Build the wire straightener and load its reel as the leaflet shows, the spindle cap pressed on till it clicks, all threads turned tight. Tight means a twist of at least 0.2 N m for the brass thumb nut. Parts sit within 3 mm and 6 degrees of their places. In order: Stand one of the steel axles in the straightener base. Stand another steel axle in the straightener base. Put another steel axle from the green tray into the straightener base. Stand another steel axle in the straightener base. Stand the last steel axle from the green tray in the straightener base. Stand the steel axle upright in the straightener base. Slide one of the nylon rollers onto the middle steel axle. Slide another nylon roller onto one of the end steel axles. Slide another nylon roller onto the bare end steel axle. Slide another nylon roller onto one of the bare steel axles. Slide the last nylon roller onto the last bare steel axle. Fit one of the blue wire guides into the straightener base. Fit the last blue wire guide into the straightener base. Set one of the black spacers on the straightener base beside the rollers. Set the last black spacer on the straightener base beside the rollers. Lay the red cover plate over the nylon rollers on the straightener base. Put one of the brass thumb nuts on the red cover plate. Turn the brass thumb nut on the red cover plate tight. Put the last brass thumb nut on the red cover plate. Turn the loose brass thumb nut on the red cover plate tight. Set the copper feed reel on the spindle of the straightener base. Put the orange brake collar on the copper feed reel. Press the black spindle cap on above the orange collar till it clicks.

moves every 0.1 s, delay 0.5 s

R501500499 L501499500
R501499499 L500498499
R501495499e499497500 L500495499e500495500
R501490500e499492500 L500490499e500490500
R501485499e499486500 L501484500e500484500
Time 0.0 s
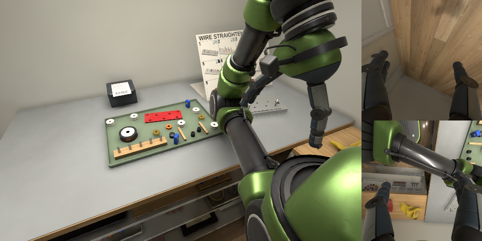C540 R544551310500600500449500586126t500425646i512574647m488574647e534576355 L286673244453588511542533416126t500575645i512426647m488426647e384639226

R501480499e499481500 L501479500e500479501
R501475499e499476500 L501474500e500475501
R501470500e499471500 L501469499e499472501
R501467500e499468500 L501466499e499471501
R501467499e499469500 L500466499e498471501
R501471499e499473500 L500471500e499472501
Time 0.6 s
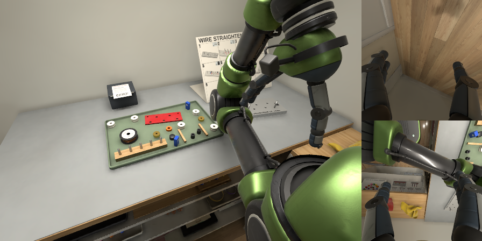C540 R544551310500600500449500586126t500425646i512574647m488574647e534575355 L286673244453588511542533416126t500575645i512426647m488426647e384639226

R501473499e498475500 L500473500e499473501
R501474499e498475500 L501473500e500474501
R501474499e498476500 L501473499e500474500
R501473499e499475500 L501472499e500473500
R501474499e499475500 L501473499e500473500
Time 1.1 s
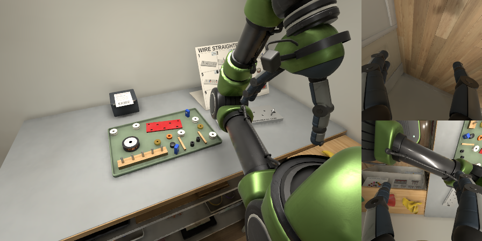C540 R544549310500600500449500586126t500425646i512574647m488574647e534574355 L286671244453588511542533416126t500575645i512426647m488426647e383639226

R501474499e499476500 L501474500e500473501
R501474499e499475500 L501473500e500473501
R501473500e499475500 L501473500e500473501
R501474500e499475500 L500473499e500473500
R501473499e498475500 L500472499e499473501
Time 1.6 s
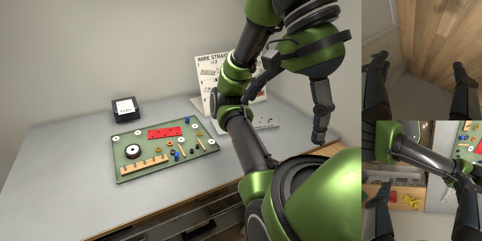C540 R544549310500600500449500586126t500425646i512574647m488574647e534574355 L286671244453588511542533416126t500575645i512426647m488426647e383639226

R501474499e498475500 L500473499e499473501
R501474499e498476500 L501473500e500473501
R501474499e499475500 L501473500e500473501
R501473499e499475500 L501472500e500473501
R501474499e499476500 L501474499e500473500
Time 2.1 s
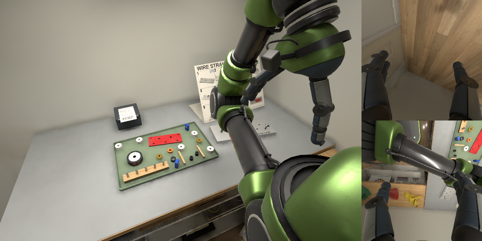C540 R544549310500600500449500586126t500425646i512574647m488574647e535574355 L286672244453588511542533416126t500575645i512426647m488426647e383639226

R501473499e499475500 L501473499e500472500
R501473499e499474500 L501472499e500472500
R501473499e499474500 L501471499e499472501
R501473499e499474500 L501471500e499472501
R501472499e499474500 L500472500e499472501
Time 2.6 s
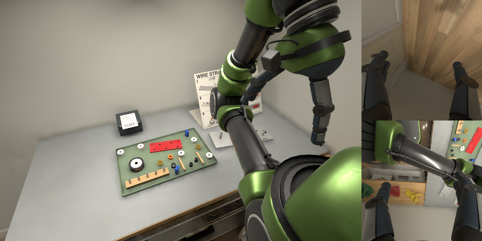C540 R544549310500600500449500586126t500425646i512574647m488574647e535575355 L286671244453588511542533416126t500575645i512426647m488426647e384640226

R501473499e499475500 L500473500e499472501
R501475499e499477500 L500475499e500473500
R501479499e499481499 L501478499e501474500
R502484499e499486499 L501483499e501479500
R502490500 L501489499e501486500
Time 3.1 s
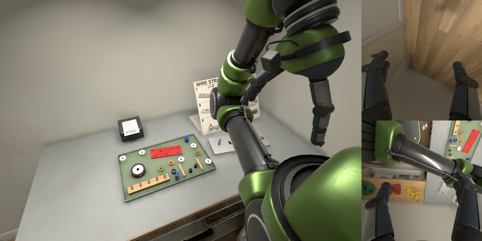C540 R544550310500600500449500586126t500425646i512574647m488574647e535574355 L286672244453588511542533416126t500575645i512426647m488426647e384639226

hold
R501497500
hold
hold
hold
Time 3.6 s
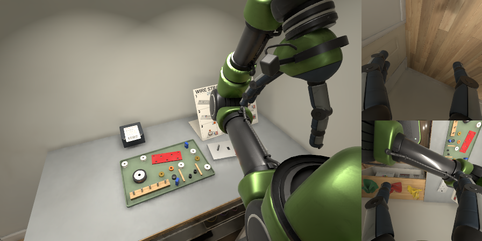C540 R544551310500600500449500586126t500425646i512574647m488574647e535576355 L286673244453588511542533416126t500575645i512426647m488426647e384640226

R498500503499498496500t500502500i500498500m500498500 L501496501501500501500
R495502509498495491500t500511500i500489500m500489500 L500493502502499502500
R488503517496491485500t500512500i500488500m500488500 L499489504503499504500
R482504524496488479500t500511499i500489499m500489499 L498486505503498505500
R474505531498485474500t500510499i500490499m500490499 L499482506504498507500
R467506535500483470500t500511500i500489500m500489500 L499480507505498507500
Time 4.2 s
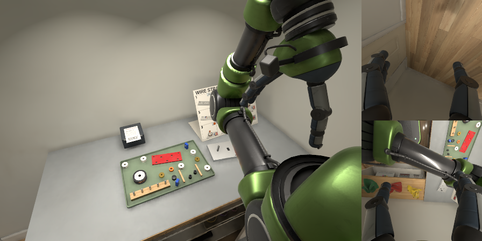C540 R544551310500600500449501586126t500425646i512574647m488574647e534576355 L286673244453588511542533416126t500575645i512426647m488426647e384639225

R458508537503480469500t500512500i500488500m500488500 L500478508506498508500
R452510537505479469500t500512500i500488500m500488500 L501478509507498508500
R446512535508477470500t500512500i500488500m500488500 L503478509507498508500
R442515533509477471500t500512500i500488500m500488500 L505478509507498508500
R439518529510476472500t500512500i500488500m500488500 L506478509507498508500
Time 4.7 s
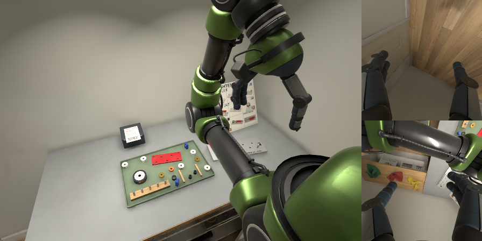C540 R540553317522597496441517579100t500440645i512558647m488558647e512585350 L285669246449585513542538418126t500575645i512426647m488426647e385640225

R438520527511477472500t500512500i500488500m500488500 L507478510507498508500
R439522524511476472500t500512500i500488500m500488500 L508479510507498507500
R441523522511477472500t500512500i500488500m500488500 L510480510507498507500
R445524521510477471500t500512500i500488500m500488500 L511481510507498507500
R448523522509478470500t500503500i500498500m500498500 L513482511507498507500
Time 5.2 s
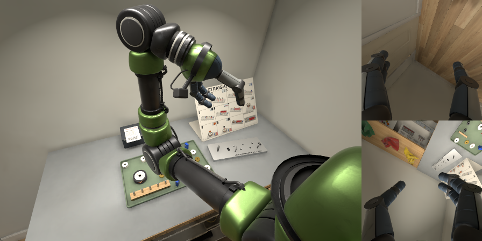C540 R518557335564575518433543560061t500461646i512538647m488538647e479610322 L286660250438576520539552424126t500575645i512426647m488426647e389643225

R453520524508478469500t500510497i500492498m500492498 L514482511508499506500
R456516526507479469500t500503500i500497500m500497500 L515483511508499506500
R458513528506479469500t500510497i500492498m500492498 L516485510508499506500
R459510530505479469500t500500501i500499501m500499501 L517486510507499505500
R457507531504479468500t500505499i500496499m500496499 L518487510507499505500
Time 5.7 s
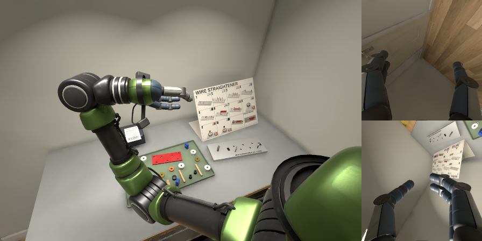C540 R495565345577543548436561547028t500477646i512522647m488522647e477626303 L288652254431568525536562430126t500575645i512426647m488426647e392645226

R455505531503478468500t500511496i500491497m500491497 L519488510507500504500
R452505531502478468500t500498502i500500501m500500501 L520490510508500504500
R449506530501477469500t500494503 L521491510508500503500
R446508529500476469500t500492503i500505502m500505502 L522492509507500503500
R443509526499476470500 L522494509507500503500
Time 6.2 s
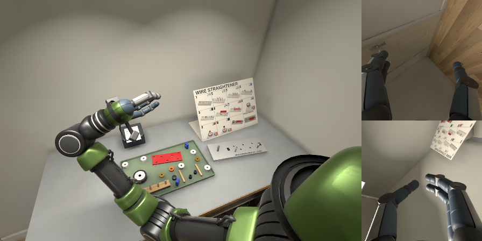C540 R476570357569504572456582537012t500486644i512515646m488515646e486640292 L294646259425558530531572438126t500575645i512426647m488426647e397648225

R441513523498475470500 L522495508506500502500
R439516519497475471500 L523496508506500502500
R438521514496474471500 L523496508506500501500
R437524509495474472500 L523497507506500501500
R438528503494473472500 L523498507506501501500
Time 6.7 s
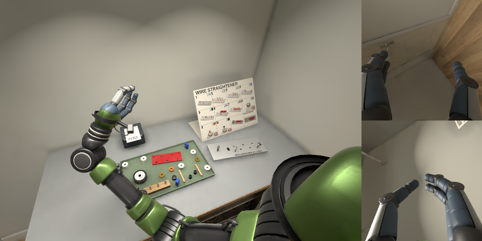C540 R451573371534476591489595530013t500484646i512515647m488515647e495648288 L303642264421550536527580447126t500575645i512426647m488426647e404652224

R439531498493473472500 L524499507506501500500
R442535492492473472500 L524500507505501500500
R445538487492473473500 L524500506505501500500
R449541481491474473500 L524501506505501500500
R453544476490474473500 L524502505505501499500
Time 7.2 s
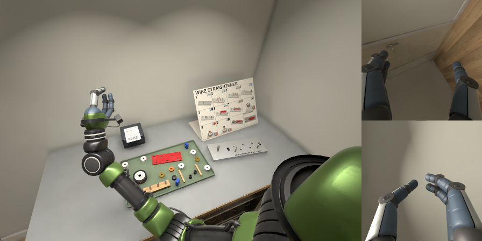C540 R423581379489476596519595526015t500484646i512515647m488515647e498650287 L311640267420545540526585454126t500575645i512426647m488426647e411656222

R459545470490474473500 L523502505505501499500
R464545466490474473500 L523503505504501499500
R471546461490474473500 L523502505504501499500
R478547459489475472500 L524503504504501498500
R486547455489475472500 L524503504504501498500
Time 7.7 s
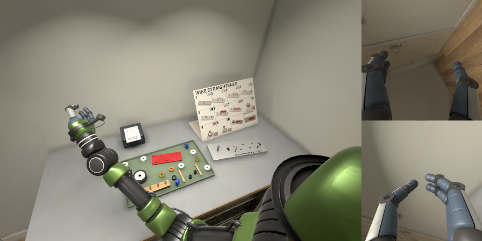C540 R398599374449500586545585527015t500484646i512515647m488515647e500651288 L321641270421542544525588460126t500575645i512426647m488426647e418658220

R493546454489476471500 L524504503503501498500
R501545452489477471500 L524504503503501498500
R508543451489477470500 L524505503503501498500
R516541450489478470500 L524505502503501497500
R523537451490478469500 L524505502503502497500
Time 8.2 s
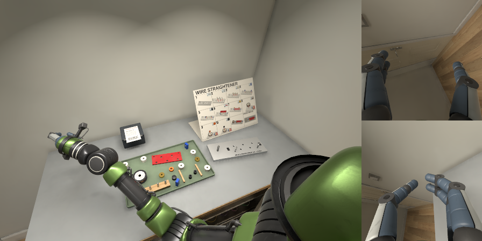C540 R383620358429536560564568535015t500484646i512515647m488515647e499650288 L330642272422541548527590466126t500575645i512426647m488426647e425660217

R531533452490479469500 L524505502503502497500
R537529455491480468500 L523505501503502497500
R544524458492480467500 L523505501503501497500
R548519461493481467500 L523506500502501497500
R549512467495483469500 L522506501502501497500
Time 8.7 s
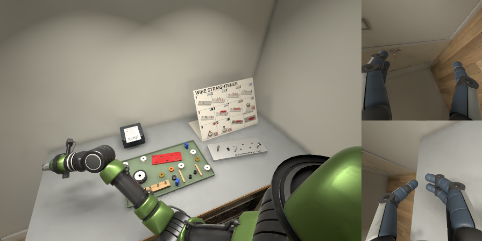C540 R383639339435569532574547548015t500484646i512515647m488515647e497649289 L339644273424541550529591469126t500575645i512426647m488426647e430662215

R547507473496485472500 L520505500
R540503481497488476500 L516504500501501498500
R532500487498490482500 L512502500
R520499493499494488500 L508501500501501499500
R510498497
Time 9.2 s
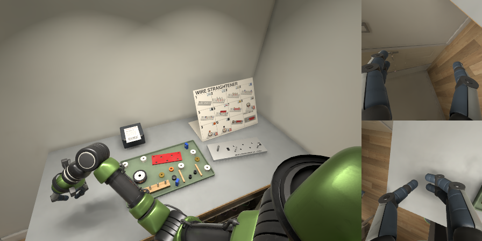C540 R401653319472596505572518567015t500484646i512515647m488515647e493647289 L349647274427543553533590472126t500575645i512426647m488426647e438663210

hold
hold
hold
hold
hold
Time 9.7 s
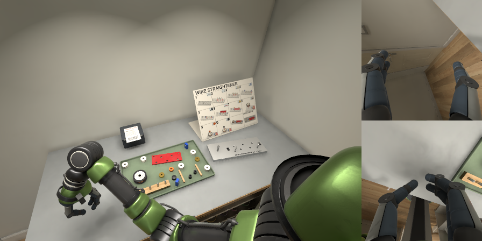C540 R416655312499600500564501577015t500484646i512515647m488515647e491645289 L354649274429544555534590473126t500575645i512426647m488426647e441663208

hold
R502499499 L502498499
hold
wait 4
L501497500
Re502497500 L501495500e499496501
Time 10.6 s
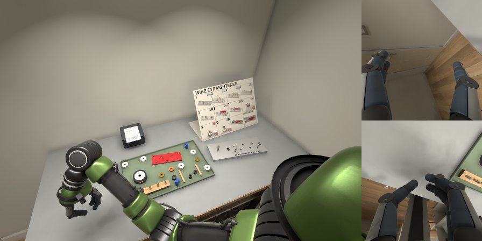C540 R416654311500600500564500577015t500484646i512515647m488515647e491645289 L355649274429544555535590473126t500575645i512426647m488426647e441663207

L501493500e499493501
Re504493498 L502491500e500490500
Re505492498 L502489499e500489500
R501500500e505491497 L502486499e500486500
Re506489497 L501484499e499484501
Re507487496 L501482500e499482501
Re508486496 L501480500e499480501
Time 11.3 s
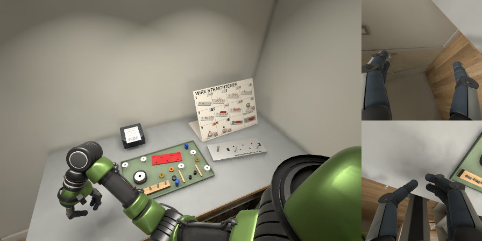C540 R416655311500600500564500577015t500484646i512515647m488515647e491646289 L355648274429544555535590473126t500575645i512426647m488426647e441663208

Re508484496 L501478500e499478501
Re508483496 L501476499e499476500
Re509481495 L501474499e499475500
Re509480495 L501473499e499474500
R501500499e509479495 L502472500e499473501
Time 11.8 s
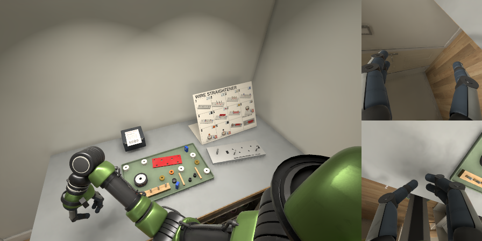C540 R416663311500600500564500577015t500484646i512515647m488515647e493648287 L355649274429544555535590473126t500575645i512426647m488426647e441663208

Re508479496 L502471500e499473501
Re508478496 L502470500e498473502
Re507478496 L501470500e497473502
Re507478497 L501470500e497473502
Re507477497 L501469499e497473502
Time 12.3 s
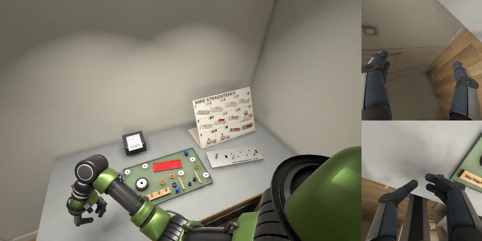C540 R416672312500600500564500577015t500484646i512515647m488515647e496650286 L355648274429544555535590473126t500575645i512426647m488426647e441664208

Re506477497 L501470499e498473502
Re506476497 L501471499e499473501
Re505476498 L502472500e500473500
Re505476498 L502472500e499473501
R502499500e504476498 L502473500e500474500
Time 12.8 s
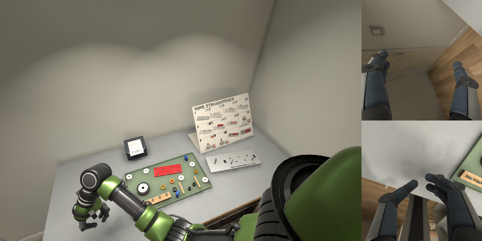C540 R416684311501600500564500577015t500484646i512515647m488515647e500652284 L355647274429544555535590473126t500575645i512426647m488426647e440663208

Re504476498 L501473499e499474501
Re503475499 L501474499e500474500
Re502475499 L501475499e500473500
Re502474499 L501476500e502473499
Re501474499 L502478500e503473498
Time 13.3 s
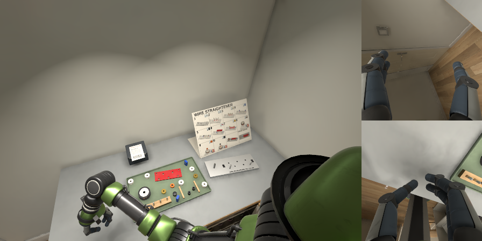C540 R416695311500600500564500577015t500484646i512515647m488515647e502653283 L355647274429544555535590473126t500575645i512426647m488426647e440663208

R501499499e501476500 L502480500e503475498
Re500479500 L502482499e501479499
R501498499e500483500 L501483499e500483500
Re500486500 L501485499e499486501
L501488500e499489501
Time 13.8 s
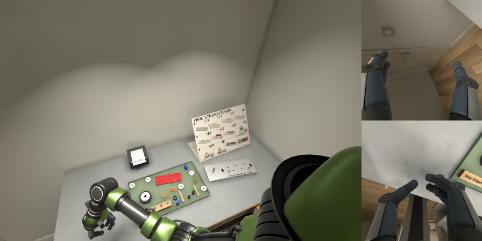C540 R416706311500600500564500577015t500484646i512515647m488515647e503653282 L355648274429544555535590473126t500575645i512426647m488426647e441663208

L501490500e499492501
L501493500e499494501
L502495499
L502497499
hold
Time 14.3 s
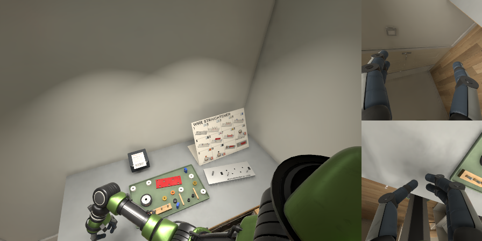C540 R416713311500600500564500577015t500484646i512515647m488515647e503653282 L355649274429544555535590473126t500575645i512426647m488426647e441663207

hold
B501499500
B506491501
B514479502
B522466504
B527458504
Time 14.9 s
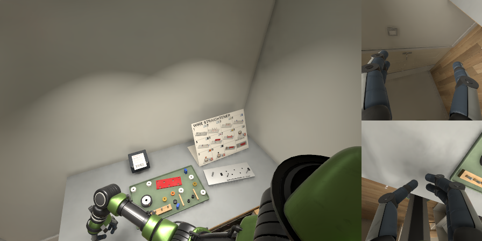C540 R416715311500600500564500577015t500484646i512515647m488515647e503653282 L355649274429544555535590473126t500575645i512426647m488426647e441663207

B528455505
B526460504
B519470503
B510485501
hold
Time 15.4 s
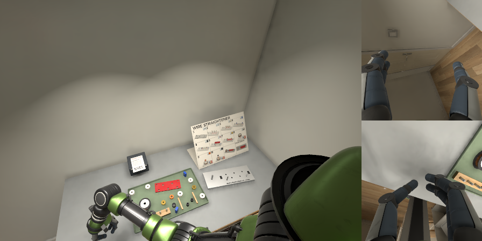C539 R417715313500600501564499577015t500484646i512515647m488515647e506654288 L356649276429544555535590474126t500575645i512426647m488426647e444663213

hold
hold
hold
hold
hold
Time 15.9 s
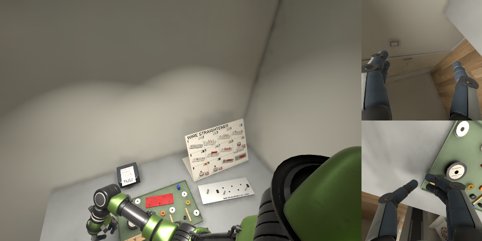C540 R415715309500600499564501577015t500484646i512515647m488515647e501653278 L354648272429544555534590473126t500575645i512426647m488426647e440663204

hold
hold
hold
hold
L501499500
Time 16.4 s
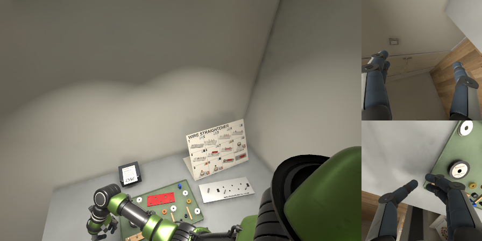C540 R417715312500600500564500577015t500484646i512515647m488515647e503653283 L355649275429544555535590473126t500575645i512426647m488426647e442663208

hold
hold
R510501501 L507506500499501499500
R521502503 L515514500498502498500
R538505506 L524525500497504496500
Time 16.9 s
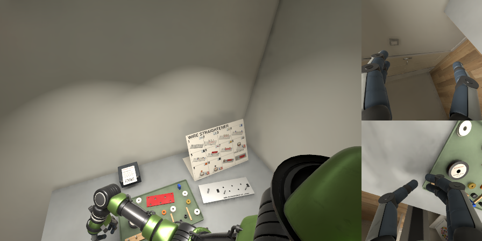C540 R416715311500600500564500577015t500484646i512515647m488515647e503654283 L355649274429544555535590473126t500575645i512426647m488426647e441663208

R551507509 L532532500496505495500
R560509510 L537537498495506493500
R564510511 L541540497494507493500
R564510511 L543542494493508493500
R564510511 L544542492493508493500
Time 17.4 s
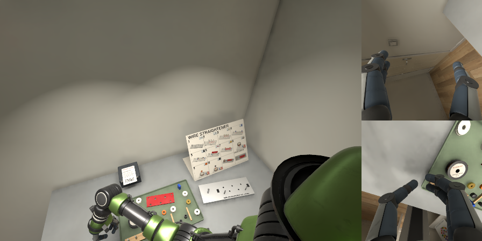C540 R419715312500600500564500577015t500484646i512515647m488515647e505654281 L356650274430545555535589472126t500575645i512426647m488426647e443663206

R563510511 L543540489493507493500
R563510511 L541536488494507493500
R556509509 L537532487494506494500
R547508508 L532527488495506495500
R531505505 L523519490496504496500
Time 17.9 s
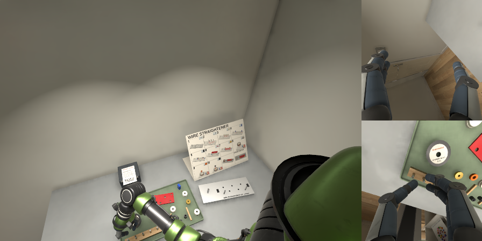C540 R444719316499600500564500577015t500484646i512515647m488515647e524661274 L372668273440556557540583461126t500575645i512426647m488426647e455662194

hold
R506500500
hold
hold
hold
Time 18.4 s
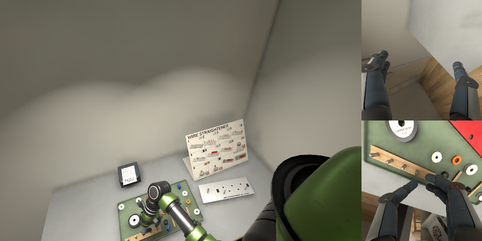C540 R465723320499600500564501577015t500484646i512515647m488515647e533663268 L387681269450565557543576451126t500575645i512426647m488426647e461659185

hold
hold
hold
hold
R500505500
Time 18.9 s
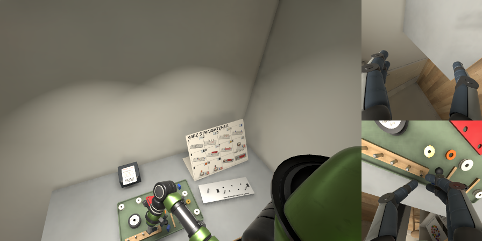C540 R470723321500600500564500577015t500484646i512515647m488515647e534663267 L390684268452567557543574449126t500575645i512426647m488426647e463658183

R500511500
R500516500
R500518500 L501500499
R500517499
R500513499
R500508499
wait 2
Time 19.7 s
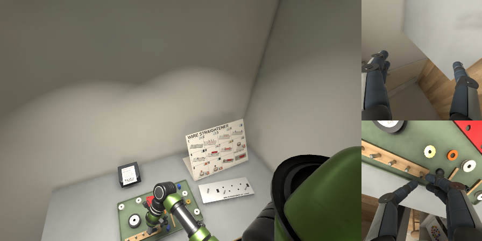C540 R470726321500600500564500577015t500484646i512515647m488515647e534663267 L390684268452567557544574449126t500575645i512426647m488426647e463658183

Rt500505500i500496500m500496500
Ri500495500m500495500
Rt500505500i500495500m500495500
Rt500503499i500498499m500498499
Rt500506497i500495498m500495498
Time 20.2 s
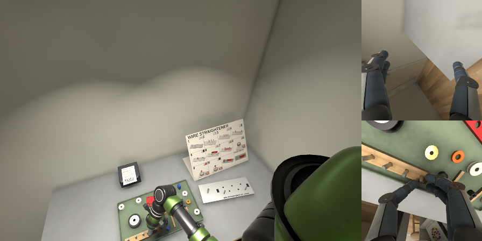C540 R469732321500600500564500577015t500484646i512515647m488515647e533663268 L390684268452567557544574449126t500575645i512426647m488426647e463658183

Rt500501500i500499500m500499500
Rt500501500i500499500
Rt500503499i500496499m500498500
Rt500506497i500494498m500496498
Rt500505498i500496498m500497498
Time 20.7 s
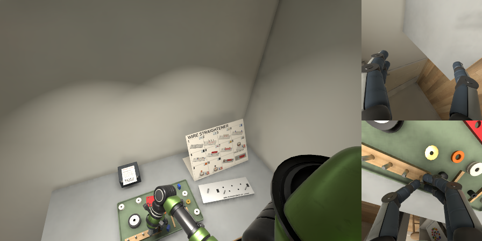C540 R469732321500600500564500577004t500490645i512510646m488510646e533663268 L390684268452567557544574449126t500575645i512426647m488426647e463658183

Rt500503499m500499500
R501495499t500502500
R501486499
R503475501i500496499
R506465503500501500500t500501499i500497499m500501500
